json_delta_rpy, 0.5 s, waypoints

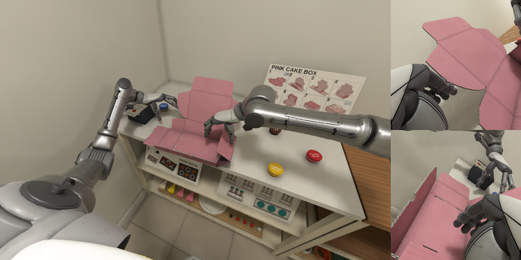R 572 130 972, 0 0 -100, 8 100 0, 92, tips 10 -3 134, 25 105 136, 7 104 136, -11 105 131. L 669 438 939, 20 -45 -87, -64 62 -46, 104, tips 9 10 133, 25 -111 135, 6 -113 135, -11 -113 131. Base. Head 25 43. Camera 132 37 1432, 66 30 -69, 42 -91 0

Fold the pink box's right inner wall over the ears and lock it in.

{"right": {"position": {"x": -1.4, "y": -0.1, "z": 0.0}, "grip": 1.00, "thumb": {"thumb_x": -1.0, "thumb_y": -7.0, "thumb_z": -1.0}, "index": {"index_x": 0.0, "index_y": 7.5, "index_z": -1.1}, "middle": {"middle_x": 0.0, "middle_y": 8.0, "middle_z": 0.0}, "ring": {"ring_x": 0.0, "ring_y": 8.0, "ring_z": 0.0}}, "left": {"position": {"x": -1.1, "y": -0.9, "z": -0.6}, "thumb": {"thumb_x": -0.4, "thumb_y": 0.0, "thumb_z": 0.4}, "index": {"index_x": 0.9, "index_y": -2.5, "index_z": -0.9}, "middle": {"middle_x": 0.6, "middle_y": 0.4, "middle_z": -0.1}}, "head": {"pan": -0.1, "tilt": 0.0}}
